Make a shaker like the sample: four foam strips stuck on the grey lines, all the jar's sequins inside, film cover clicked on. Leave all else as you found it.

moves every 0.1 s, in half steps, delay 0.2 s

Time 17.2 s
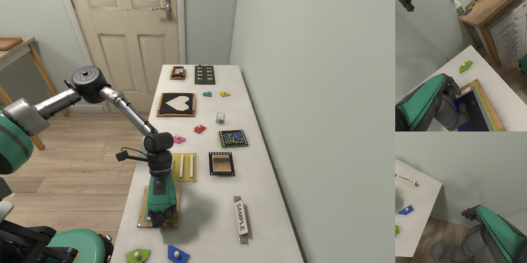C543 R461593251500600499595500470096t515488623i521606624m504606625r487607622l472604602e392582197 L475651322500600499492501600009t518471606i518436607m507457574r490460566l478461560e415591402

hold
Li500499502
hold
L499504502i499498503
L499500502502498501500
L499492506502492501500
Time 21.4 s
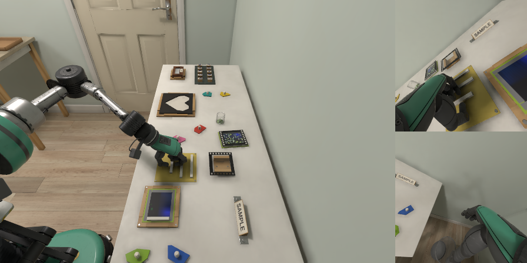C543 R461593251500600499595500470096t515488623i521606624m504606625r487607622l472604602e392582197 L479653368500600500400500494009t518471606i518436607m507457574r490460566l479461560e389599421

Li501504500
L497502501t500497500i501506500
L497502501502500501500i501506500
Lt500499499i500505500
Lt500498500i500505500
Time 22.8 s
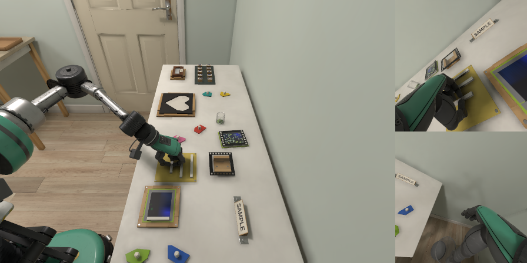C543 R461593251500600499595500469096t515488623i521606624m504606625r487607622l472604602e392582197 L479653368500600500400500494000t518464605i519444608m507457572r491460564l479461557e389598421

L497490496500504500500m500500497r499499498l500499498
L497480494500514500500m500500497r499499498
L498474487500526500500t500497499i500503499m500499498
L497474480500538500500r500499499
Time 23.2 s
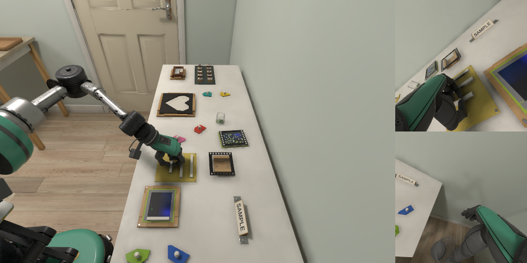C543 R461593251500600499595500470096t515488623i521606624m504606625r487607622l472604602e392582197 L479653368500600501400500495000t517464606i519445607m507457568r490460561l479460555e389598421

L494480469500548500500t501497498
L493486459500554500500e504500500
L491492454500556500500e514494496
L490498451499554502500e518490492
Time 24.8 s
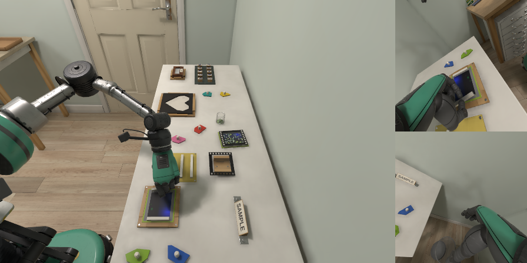C543 R461593251500600499595500469096t515488623i521606624m504606625r487607622l472604602e392583197 L474650342499600500482500598000t518464606i519445608m507456566r490458559l478460554e405591411

hold
L500500500
hold
hold
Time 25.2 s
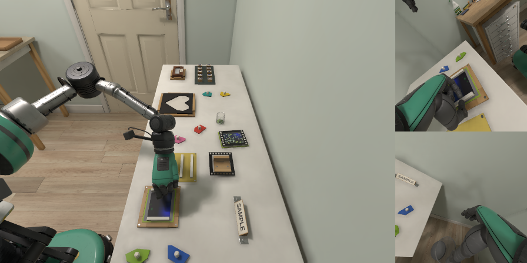C543 R461593251500600499595500469096t515488623i521606624m504606625r487607622l472604602e392583197 L474650341500600500493500600000t518464606i519445608m507456566r490458559l478460554e407590409

L500500500500502500500
L500502500
L500506500500502500500
L500510500
L498508499
L498506499
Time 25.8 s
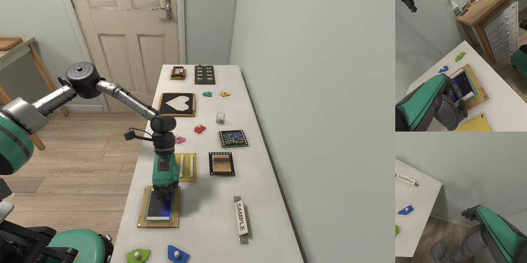C543 R461593251500600499595500469096t515488623i521606624m504606625r487607622l472604602e392583197 L475651341500600500494500600000t518464606i519445608m507456566r490458559l478460554e407591409

hold
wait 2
Lt500498500i500501500
Lt500500501i500500501
L500502500t500501500i500499500
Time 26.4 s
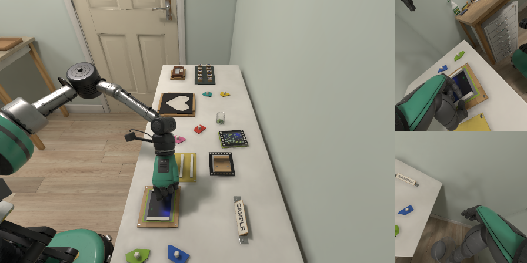C543 R461593251500600499595500470096t515488623i521606624m504606625r487607622l472604602e392583197 L474652341500600500494500600000t518465606i519445608m507456566r490458559l478460554e407591409

Lt500502500i500498500
Lt500503500i500497500
Lt500504500i499497500
Lt500505500i499493499m500501503r500500502l500500502
Lt500503500m500501505r500500503l500500503
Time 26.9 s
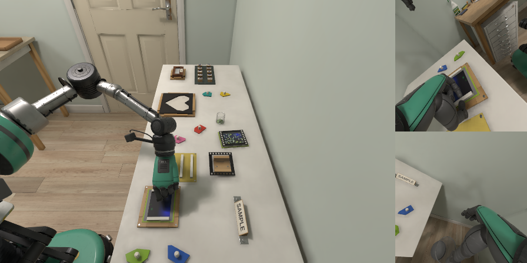C543 R461593251500600499595500469096t515488623i521606624m504606625r487607622l472604602e392583197 L474652341500600500495500600002t518467606i519443608m507456566r490458559l478460554e408591409

Lt500501501i500496500m500500506r500500503
hold
L500494500m499500503r500500502l500500502
L500488500r500500502
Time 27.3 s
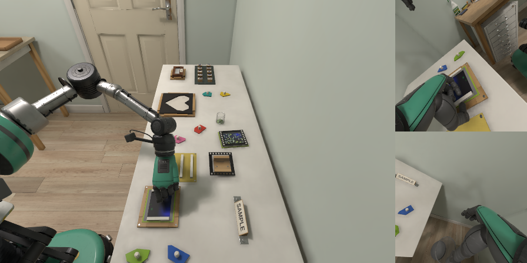C543 R461593251500600499595500469096t515488623i521606624m504606625r487607622l472604602e392583197 L474652341500600500495500600009t518471606i518436607m507457571r490458562l478460556e408591409

L500484509
L498490524r500501501
L496498528r500501501l501501501
L498506517
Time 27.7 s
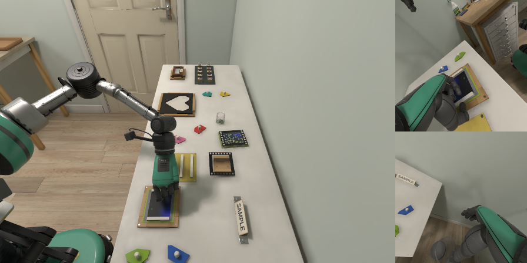C543 R461593251500600499595500469096t515488623i521606624m504606625r487607622l472604602e392583197 L475651341500600500495500600009t518470607i518436608m506457574r490458564l478460558e407591409

L498510504r500501501
L500512500
L498510499i499499501
hold
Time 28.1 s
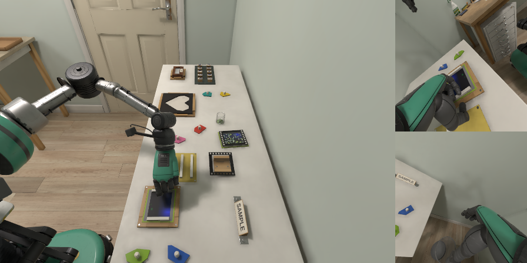C543 R461593251500600499595500470096t515488623i521606624m504606625r487607622l472604602e392583197 L474651345500600500494500600009t518470607i518437607m506457574r490460565l479461559e405592410

hold
Li499498502
hold
L499506502i499497503
L501502503
L503494504502492501500i499497503
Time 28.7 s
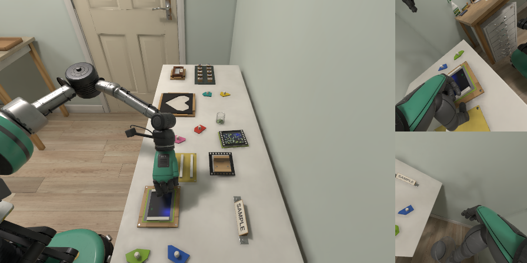C543 R461593251500600499595500470096t515488623i521606624m504606625r487607622l472604602e392583197 L474651345500600500494500600008t518470607i518437606m506457574r490460566l479461559e405592410

L505486507500480500500i499497503
L508482514501466498500
L512482520501454498500i500501499
L515486527501448498500e469512524
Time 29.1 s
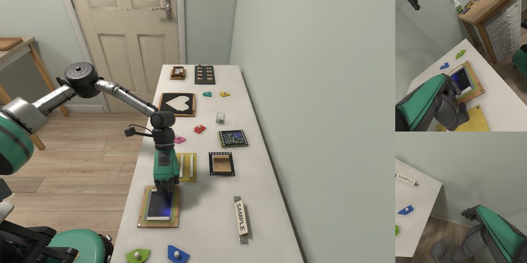C543 R461593251500600499595500469096t515488623i521606624m504606625r487607622l472604602e392583197 L475650346499600500488500599010t518470607i517434609m506457574r490460566l479461559e404592411

L518492533500446500500
L519496536500444500500
L521498537500444500500i500501499
L523498538501444498500
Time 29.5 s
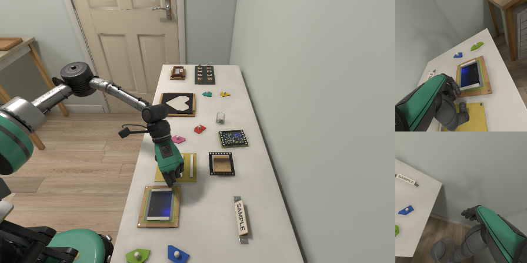C543 R461592251500600499595500470096t515488623i521606624m504606625r487607622l472604602e392582197 L478647351500600500454500589010t518471607i517435609m506457574r490460566l479461559e398593416

L523498538501444498500
L521498537500444500500
L520500534500444500500
L518502530501444498500
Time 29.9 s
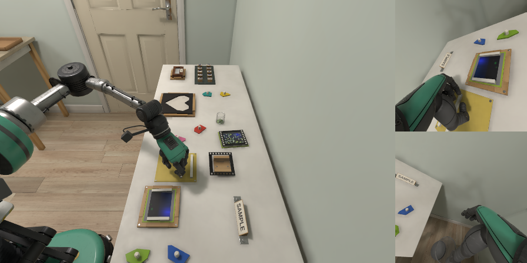C543 R461593251500600499595500470096t515488623i521606624m504606625r487607622l472604602e392582197 L482647359500600500422500563009t518470607i517435608m506457574r490460566l479461559e393595418

L514506524501446498500
L511506517500446500500
L508508514500448500500e512496495
L506508510501456498500
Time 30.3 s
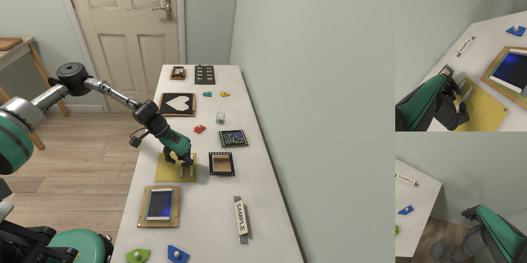C543 R461593251500600499595500469096t515488623i521606624m504606625r487607622l472604602e392582197 L486648366500600500404500528009t518470607i517435608m506457574r490460566l479461559e392595419

L503506506501468498500
L503502504500482500500
L499500502500492500500
L500500500
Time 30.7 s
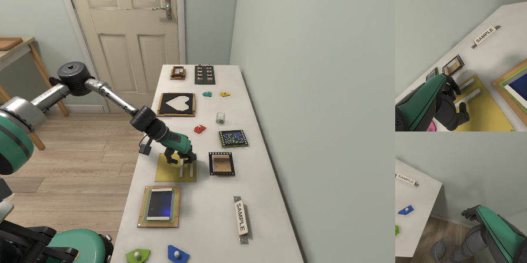C543 R461593251500600499595500469096t515488623i521606624m504606625r487607622l472604602e392583197 L488649368500600501400500497009t518470607i518435608m506457574r490460566l479461559e394594418

hold
hold
hold
L500504500
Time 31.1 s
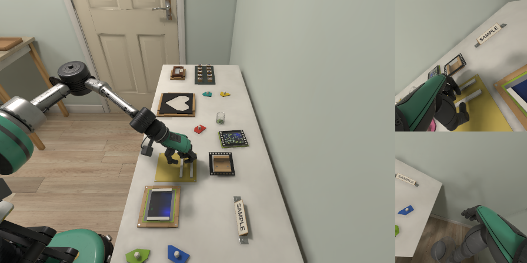C543 R461593251500600499595500470096t515488623i521606624m504606625r487607622l472604602e392582197 L488650368500600501400500493009t518470607i518435608m506457574r490460566l479461559e395593417

L500508500
L500512500
L500514500
L500512500499500502500
L500508500
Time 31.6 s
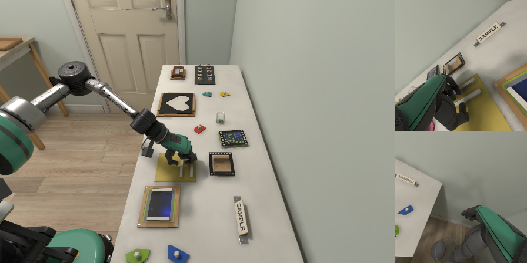C543 R461593251500600499595500470096t515488623i521606624m504606625r487607622l472604602e392583197 L488651368500600501400500493009t518470607i518435608m506457574r490460566l479461559e395594417

hold
hold
Lt500497500i501503500
Lt500495500i501505500
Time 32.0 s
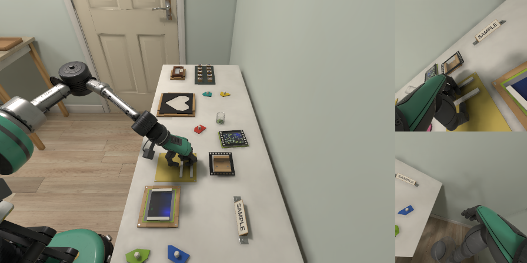C543 R461593251500600499595500469096t515488623i521606624m504606625r487607622l472604602e392583197 L488653368499600500400499493009t518470607i518436608m506457574r490460566l479461559e396594417

hold
Li500505500
Li500505500
Lt499499500i500505500
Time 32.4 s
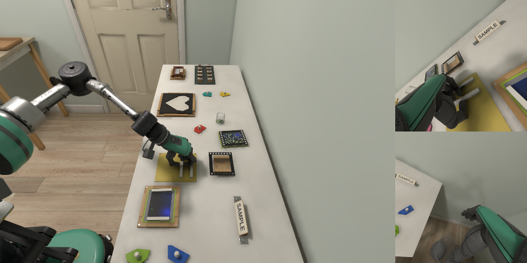C543 R461593251500600499595500469096t515488623i521606624m504606625r487607622l472604602e392583197 L488653368500600500400500493003t518466607i518440608m506457574r490460566l479461559e396594417

Lt500498500i501505500
Lt500497500i500501500
Lt500497499i500500499
Lt500501499i500502499
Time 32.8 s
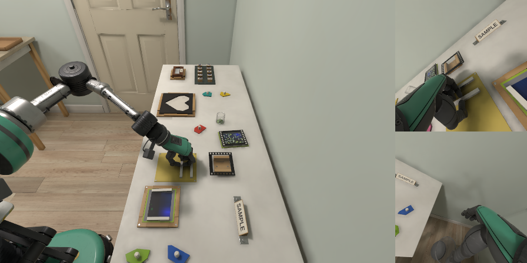C543 R461593251500600499595500469096t515488623i521606624m504606625r487607622l472604602e392583197 L488653368499600500400500493000t517464607i519444609m506457574r490460566l479461559e396594417

Lt500499498i501505498m500500499r500499499l500500499
Lm500500497r500500497l500500497
Lr500500497
Lm500500497r500500497
Lm500500497r500500497l501499498
L498496499m500500497l501499498
